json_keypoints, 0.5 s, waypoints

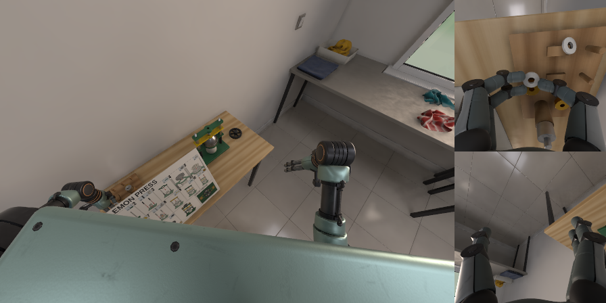R 436 -283 264, 27 -11 -96, 1 99 -12, 126, tips 0 -75 146, 12 74 147, -12 74 147. L 232 592 42, 0 0 -100, 74 68 0, 16, tips 0 20 130, 12 -15 131, -12 -12 130. Base. Camera 120 11 843, 53 6 -85, 12 -99 0
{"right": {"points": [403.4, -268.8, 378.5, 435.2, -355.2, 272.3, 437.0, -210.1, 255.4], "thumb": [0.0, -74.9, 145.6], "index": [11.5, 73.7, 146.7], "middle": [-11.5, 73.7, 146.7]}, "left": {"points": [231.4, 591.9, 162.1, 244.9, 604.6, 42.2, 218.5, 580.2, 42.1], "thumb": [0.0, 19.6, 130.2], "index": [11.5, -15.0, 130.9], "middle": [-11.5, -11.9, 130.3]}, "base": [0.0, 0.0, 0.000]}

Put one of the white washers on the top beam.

{"right": {"points": [403.4, -269.3, 378.3, 435.3, -355.5, 272.1, 437.0, -210.4, 255.3], "index": [11.5, 73.6, 146.8], "middle": [-11.5, 73.6, 146.8]}, "left": {"points": [299.8, 514.4, 222.7, 308.0, 522.2, 102.7, 292.4, 507.8, 102.6], "thumb": [0.0, 15.7, 128.6], "index": [11.5, -11.0, 129.7], "middle": [-11.5, -10.5, 129.8]}, "base": [0.3, -0.2, 0.000]}
